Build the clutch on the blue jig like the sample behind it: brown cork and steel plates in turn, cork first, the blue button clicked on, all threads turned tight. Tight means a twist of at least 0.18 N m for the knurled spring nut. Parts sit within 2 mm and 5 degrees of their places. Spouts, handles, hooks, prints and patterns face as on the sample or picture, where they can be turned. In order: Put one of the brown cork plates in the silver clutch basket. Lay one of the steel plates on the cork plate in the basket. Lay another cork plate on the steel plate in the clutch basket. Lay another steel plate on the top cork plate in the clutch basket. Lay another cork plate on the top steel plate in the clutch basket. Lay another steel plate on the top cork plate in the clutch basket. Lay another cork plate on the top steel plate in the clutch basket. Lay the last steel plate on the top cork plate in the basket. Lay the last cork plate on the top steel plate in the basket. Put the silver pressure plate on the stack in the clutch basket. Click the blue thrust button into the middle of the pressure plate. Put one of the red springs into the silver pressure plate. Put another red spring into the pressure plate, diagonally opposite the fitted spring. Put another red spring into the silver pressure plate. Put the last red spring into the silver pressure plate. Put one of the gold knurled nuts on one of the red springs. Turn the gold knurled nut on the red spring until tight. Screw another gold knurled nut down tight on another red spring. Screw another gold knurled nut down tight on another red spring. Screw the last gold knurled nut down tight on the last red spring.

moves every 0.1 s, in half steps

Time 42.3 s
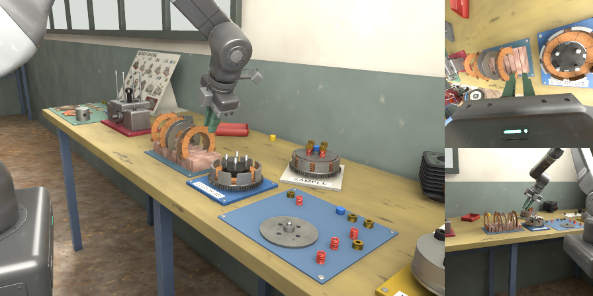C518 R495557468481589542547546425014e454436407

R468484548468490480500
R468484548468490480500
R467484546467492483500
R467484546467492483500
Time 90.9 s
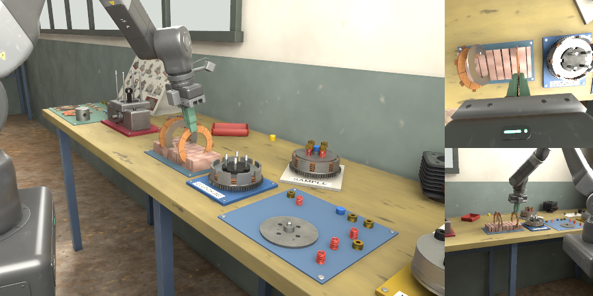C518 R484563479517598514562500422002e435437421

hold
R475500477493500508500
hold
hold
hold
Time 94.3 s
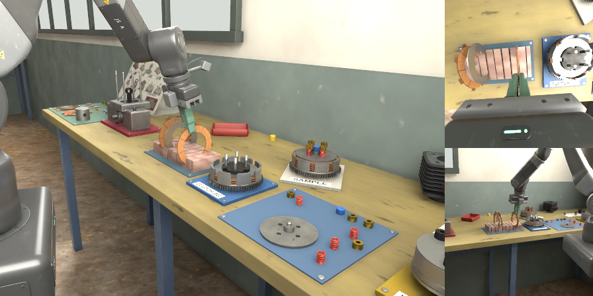C518 R483563478521596516562500422002e434436420

hold
hold
hold
hold
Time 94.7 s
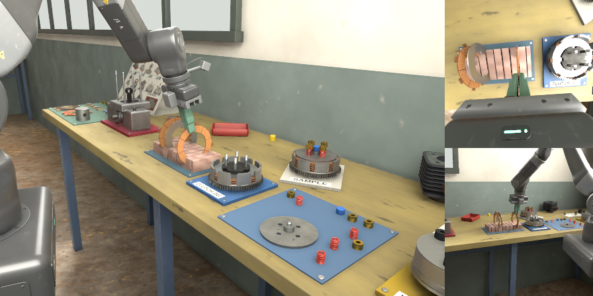C518 R483563478521596517562500422002e434436420

hold
hold
R475502477494500505500
hold
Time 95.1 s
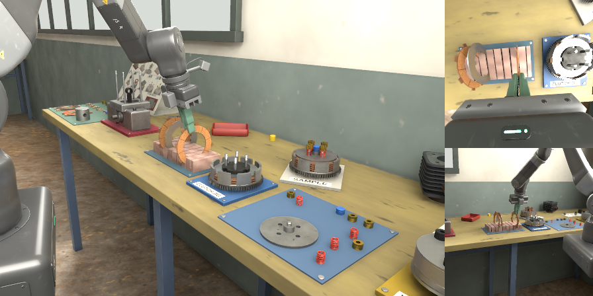C518 R483563478522596517562500422002e434436420

hold
hold
R475502477494500505500
hold
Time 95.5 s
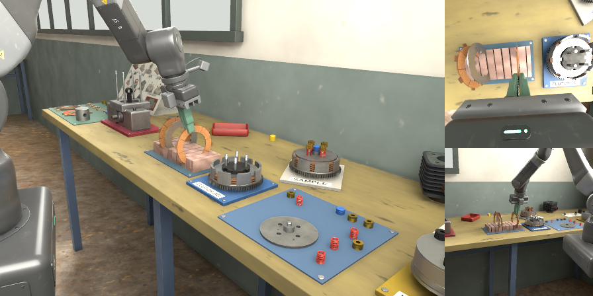C518 R482563478522596518562500422002e434436420

hold
R473502478495500507500
hold
R475502477494500505500
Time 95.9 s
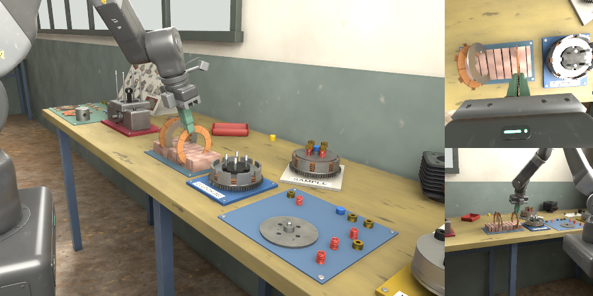C518 R482563478522596518562500422002e433436419

hold
hold
R475502477
R475502477495500507500
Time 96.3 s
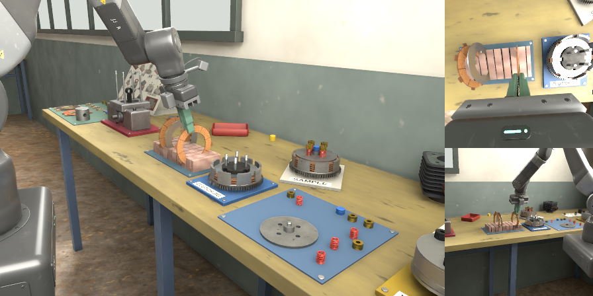C518 R482563478523596518562500422002e433435419

hold
R475502477494500505500
hold
hold
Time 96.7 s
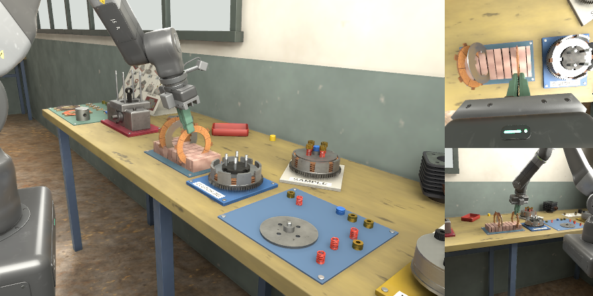C518 R482563478524595519562500422002e433435419

R475502477
R475502477495500507500
hold
hold
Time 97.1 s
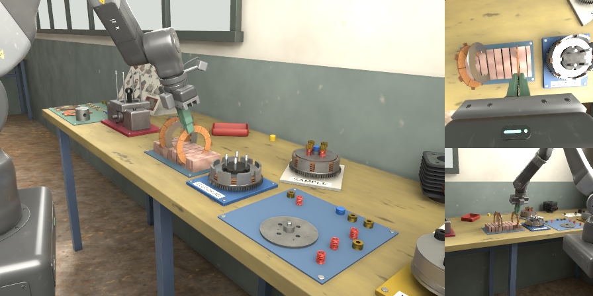C518 R482563478524595519562500422002e433435419

R484500486496500502500
R492498493498500501500
R496498496
R498498496500500500510
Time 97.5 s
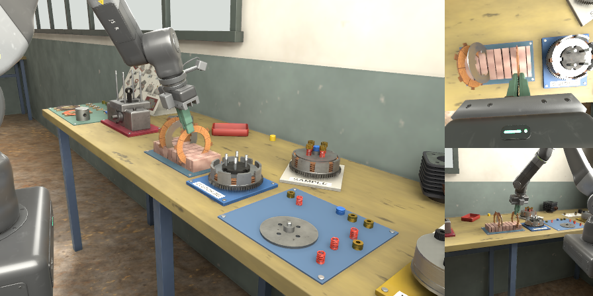C518 R482563478524595519562500422002e433436420

R498498496500500500509
hold
R496498497
hold
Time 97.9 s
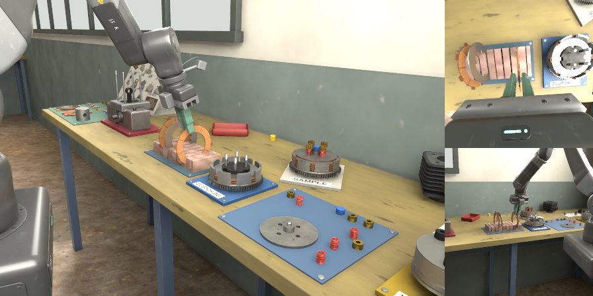C518 R482563478524595519562500422011e433436420

hold
R501500497498500501500
R504500498496500504500
R504498500490500512500
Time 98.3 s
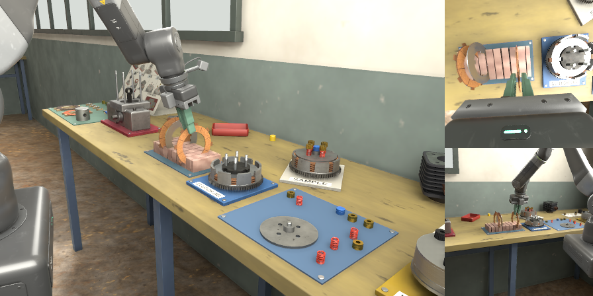C518 R482563478522596517562499422011e434436420

R506496504486500521500
R508494507480500526500
R510494506477500530500
R510494506477500530500
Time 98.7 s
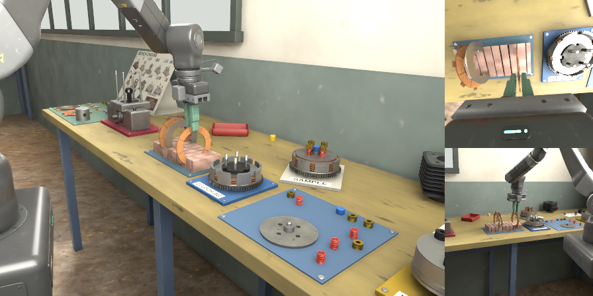C518 R484563479503600502562499422011e439441424

R510496506477500530500
R509498504477500530500
R509502504477500530500
R509504504477500530500
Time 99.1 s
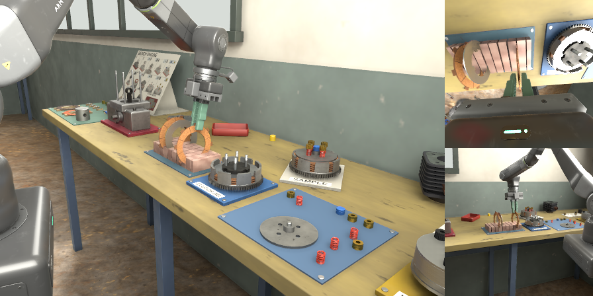C518 R487563481481597484562499422011e448451431

R509506504477500530500
R509506504479502529500
R506504504482500522500
R503500501488500515500
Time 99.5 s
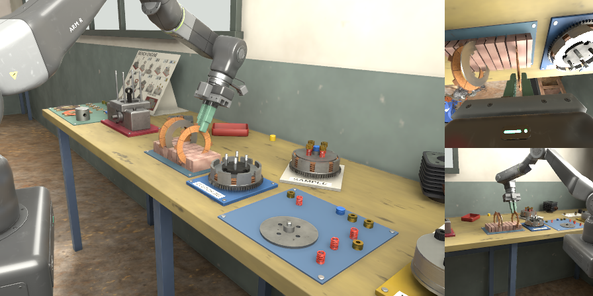C518 R489564483464588470562499422011e456465439

R499498498
R501498497499500503500
hold
R499500498500500500489
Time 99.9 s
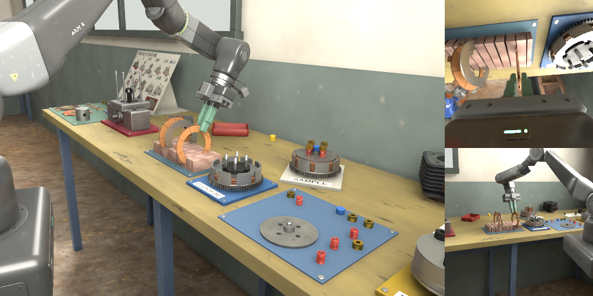C518 R489564483462587469562500422011e457468440

hold
hold
hold
hold
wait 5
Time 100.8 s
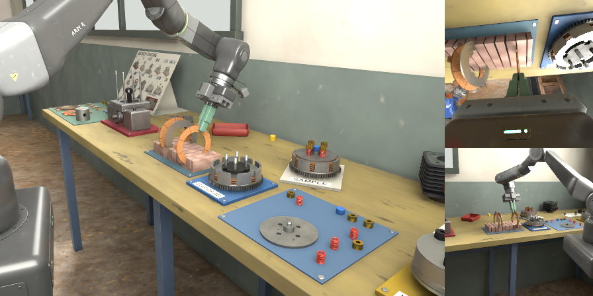C518 R489564483462587469562500422002e457468440

R492494493
R485492488500500500500
R480490483
R477488480497500504500
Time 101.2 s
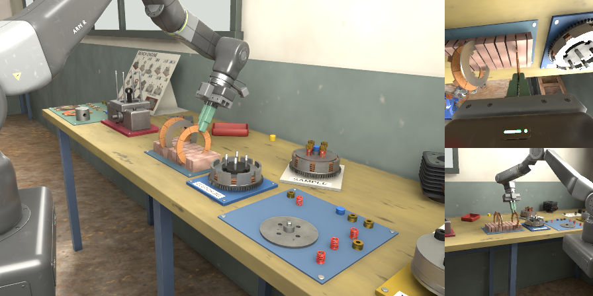C518 R489564483462588470562500422002e456466439

R476488479
R477488480496500504500
hold
hold
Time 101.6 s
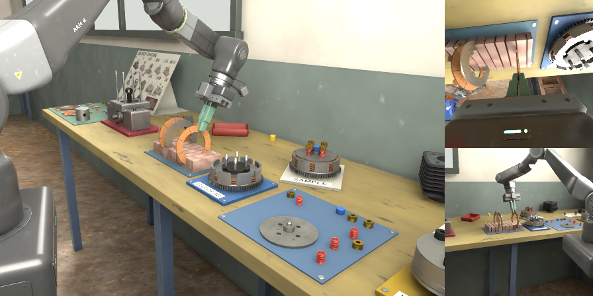C518 R488564483463588471562500421002e456464438

R477488480
hold
R476488479494500505500
hold
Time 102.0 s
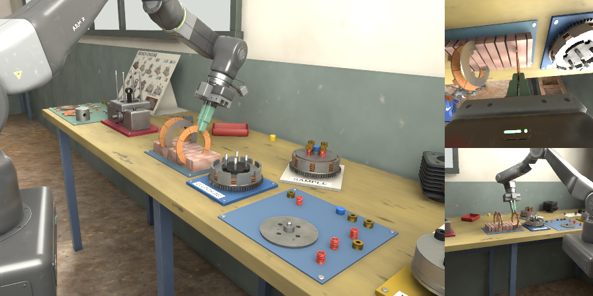C518 R488564482464589471562500421002e455463438

R476488479495500507500
hold
hold
hold
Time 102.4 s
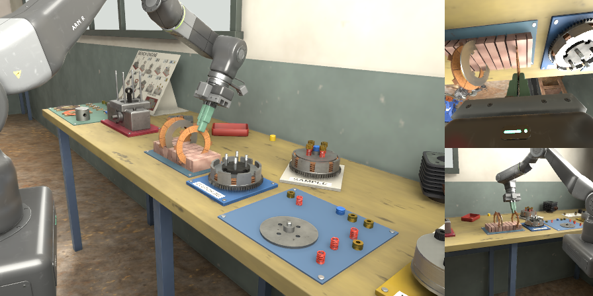C518 R488564482465589472562500421002e455463437

hold
R476488479495500507500
hold
hold
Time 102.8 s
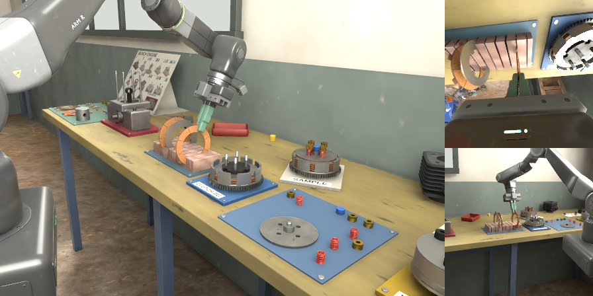C518 R488564482465590473562500421002e455462437

hold
R476488479494498505500
hold
hold
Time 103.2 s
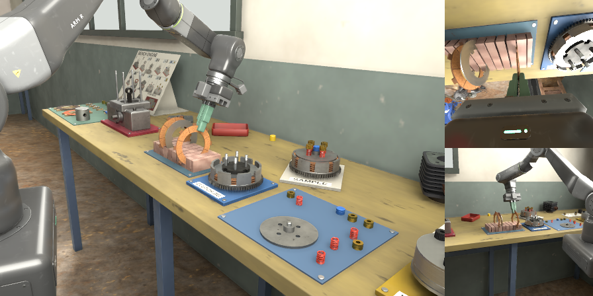C518 R488564482466590473562500422002e454461437

R476488479495500507500
hold
R476488479
hold
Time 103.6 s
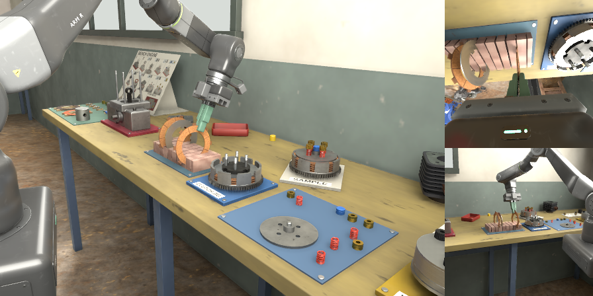C518 R488564482467591474562500422002e454461437

R476488479495500507500
hold
R476488479
hold
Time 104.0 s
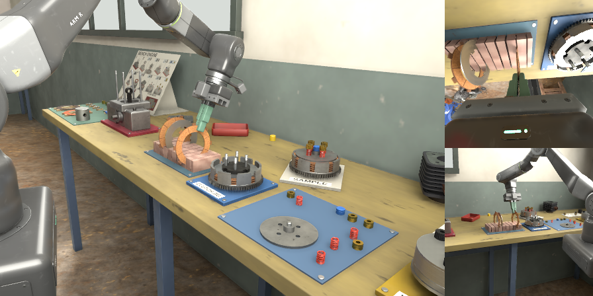C518 R488564482467591474562500421002e454460436

R476488479492500506500
hold
R476488479495500507500
hold
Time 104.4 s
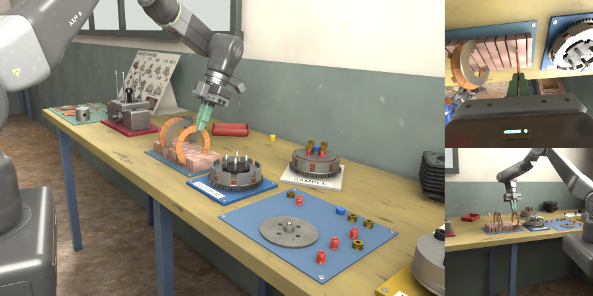C518 R488564482468591475562500421002e453460436

hold
R476488479
hold
hold
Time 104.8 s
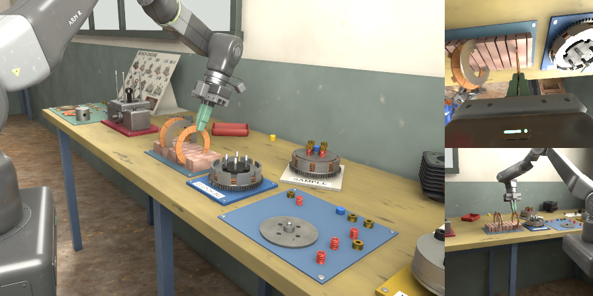C518 R487564482468591475562500421002e453459436

R476488479493500508500
hold
hold
R476488479493500508500
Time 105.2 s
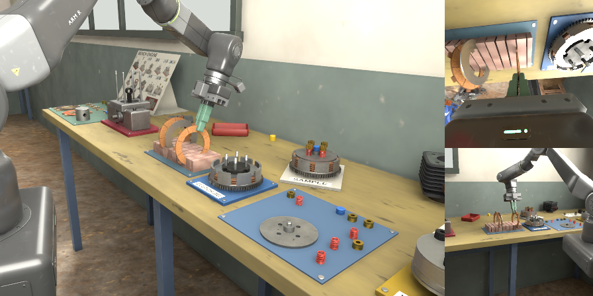C518 R487564482469592475562500421002e453459436

R476488479494500505500
hold
hold
hold
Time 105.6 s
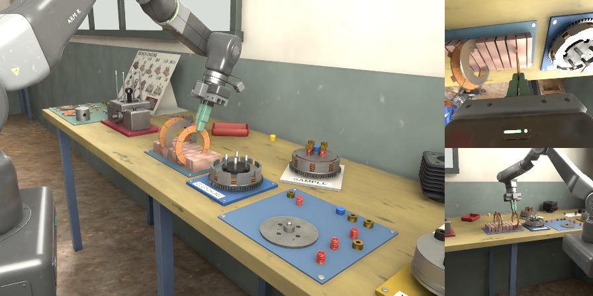C518 R487564482470592476562500421002e453458435

R476488479
hold
R476488479493500508500
hold
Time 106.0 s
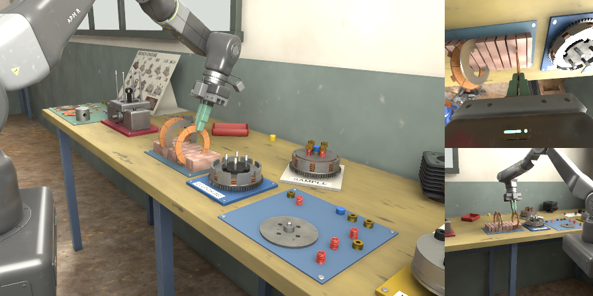C518 R487564482470592476562500421002e452458435

R476490479493500508500
hold
R476490479493500508500
hold
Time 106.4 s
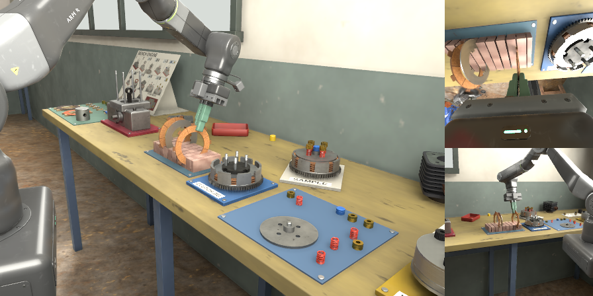C518 R487564481470593477562500421002e452458435

R476490479493500508500
hold
R476490479493500508500
hold
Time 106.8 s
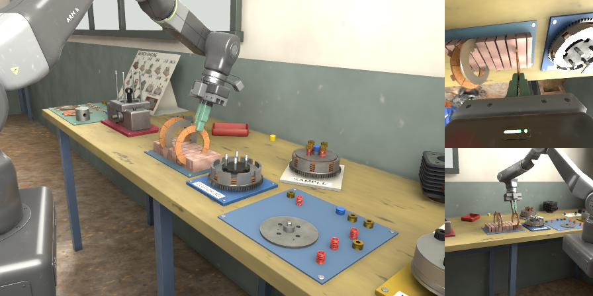C518 R487564481471593477562500421002e452457435

R476490479493500508500
hold
R476490479493500508500
hold
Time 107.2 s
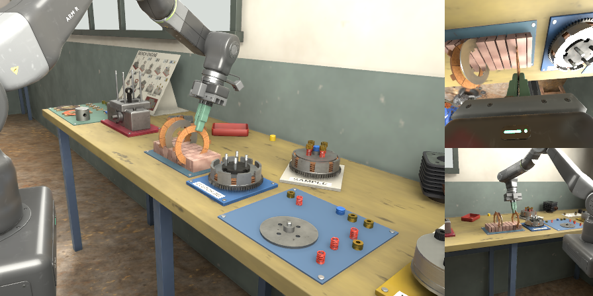C518 R487564481471593477562500421002e452457434

hold
R476490479493500508500
hold
R476490479494500505500
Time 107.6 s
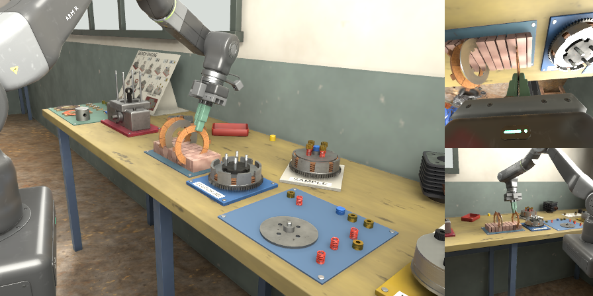C518 R487564481472593478562500421002e452456434

hold
R476490479
hold
R476490479
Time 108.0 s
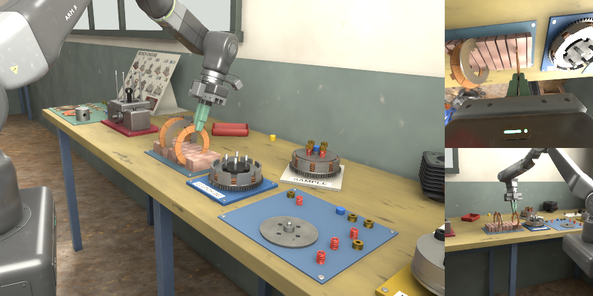C518 R487564481472594478562500421002e451456434

hold
R476490479
R476490479493500508500
hold
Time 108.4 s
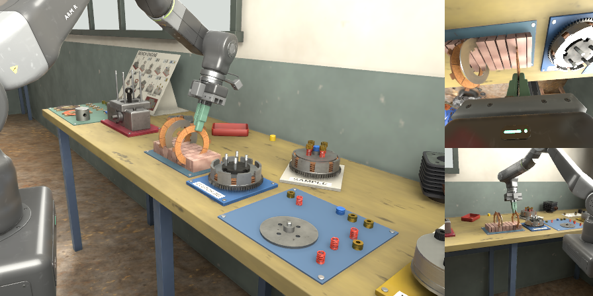C518 R486564481473594479562500421002e451455434

R476490479493500508500
hold
R476490479493500508500
hold
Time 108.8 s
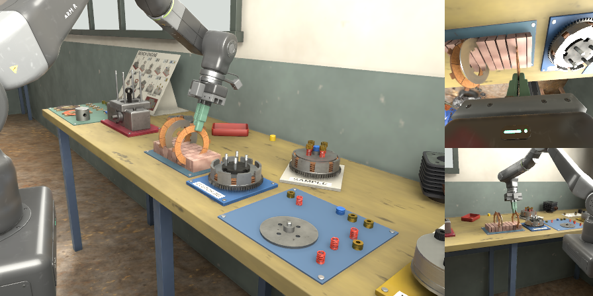C518 R486563481473594479562500421002e451455434

R476490479
R476490479493500508500
hold
R476490479
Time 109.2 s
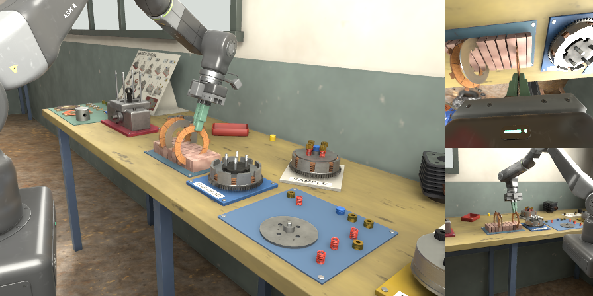C518 R486563481474594479562500421002e451455433

R476490479493500508500
hold
hold
R476490479493500508500
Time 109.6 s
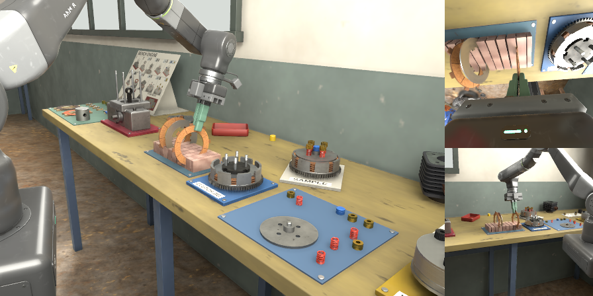C518 R486563481474594480562500421002e450454433

hold
R476490479492500506500
hold
R476490479
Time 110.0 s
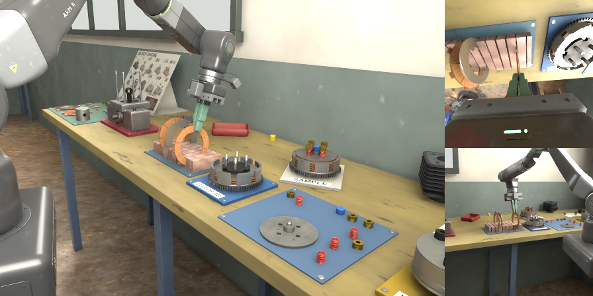C518 R486563481475595480562500422002e450454433

R476490479495500507500
hold
R476490479
hold
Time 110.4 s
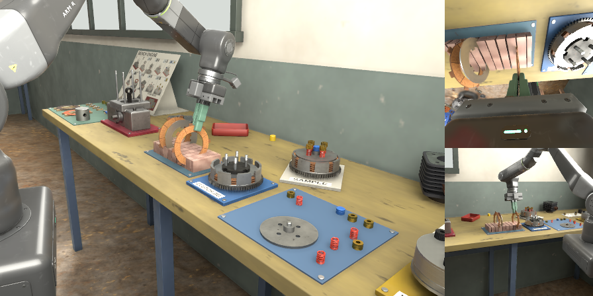C518 R486563481475595480562500422002e450454433

R476490479
hold
R476490479
R476490479493500508500
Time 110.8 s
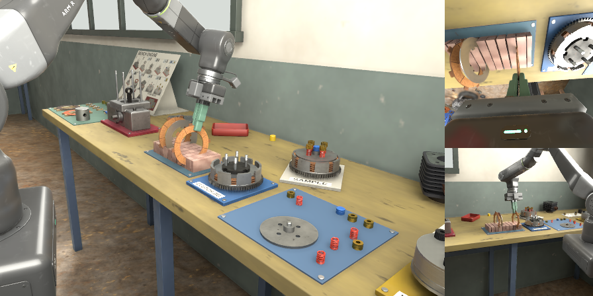C518 R486563481475595481562500422002e450453432

hold
R476490479493500508500
hold
R476490479493500508500
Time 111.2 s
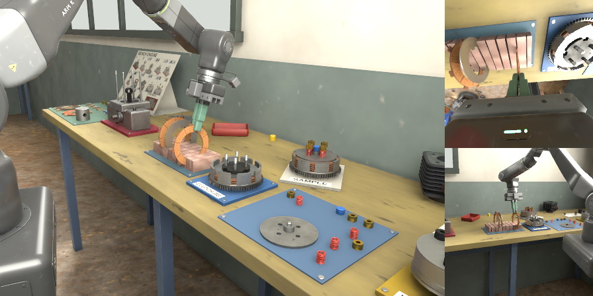C518 R486563480476595481562500422002e449453432

hold
R476490479493500508500
hold
R476490479493500508500
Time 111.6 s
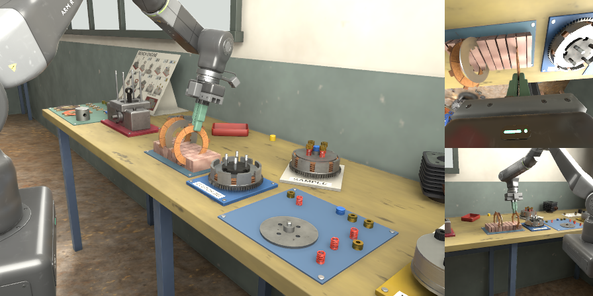C518 R486563480476595482562500422002e449453432

hold
hold
R476490479
hold
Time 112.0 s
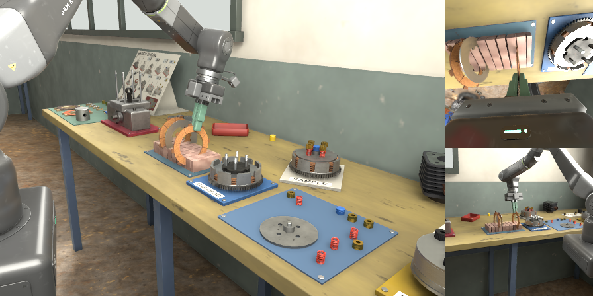C518 R485563480477596482562500422002e449452432

R476490479
hold
R476490479493500508500
hold
R476490479
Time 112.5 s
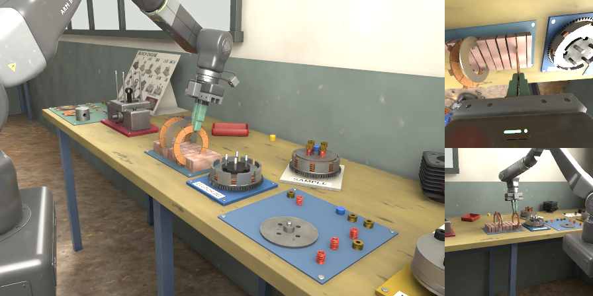C518 R485563480477596482562500422002e449452432

hold
R476490479
R476490479493500508500
hold
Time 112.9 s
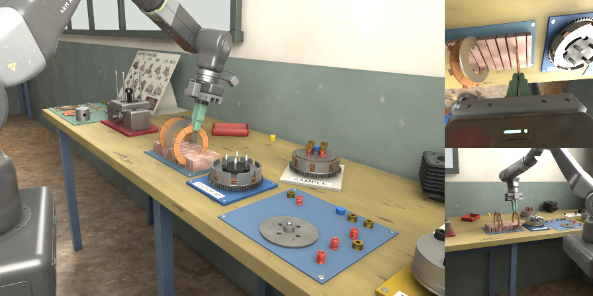C518 R485563480478596482562500422002e448452431

R476490479
hold
R475490477493500508500
hold
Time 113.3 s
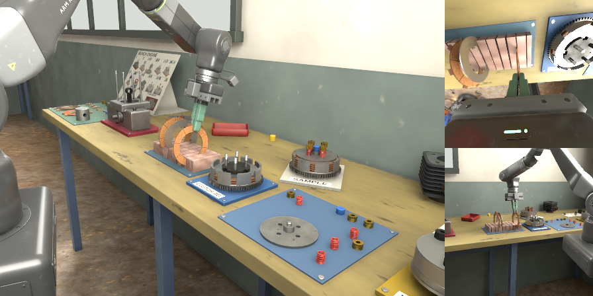C518 R485563480478596483562500422002e448451431

hold
hold
R476490479493500508500
hold
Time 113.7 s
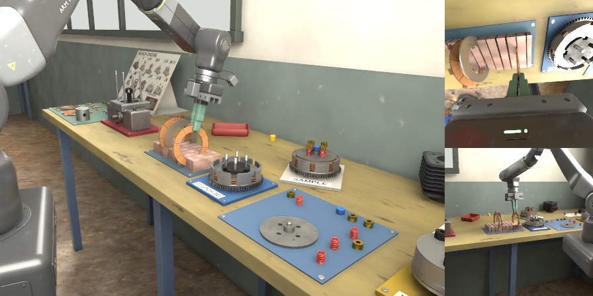C518 R485563480479596483562500422002e448451431

R476490479
hold
hold
R476492479493500508500
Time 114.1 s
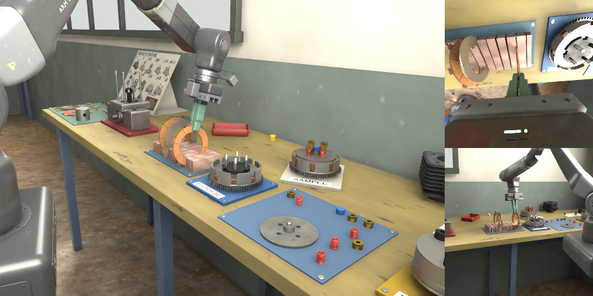C518 R485563480479596484562500422002e448451431

hold
R476492479
R476492479493500508500
hold
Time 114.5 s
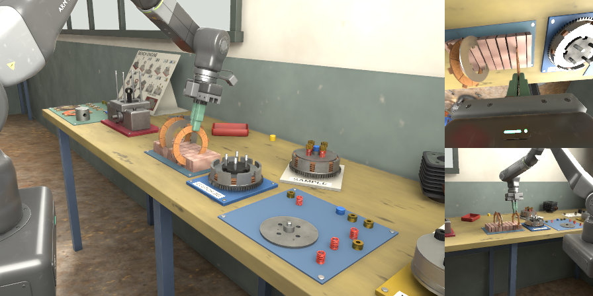C518 R485563480479597484562500422002e447450431

R476492479
R476492479493500508500
hold
R476492479
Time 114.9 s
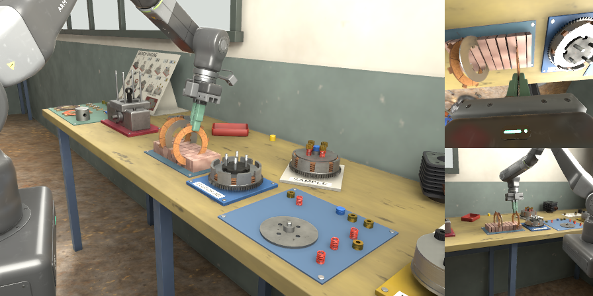C518 R485563480480597484562500422002e447450430

R475492477493500508500
hold
hold
R476492479493500508500
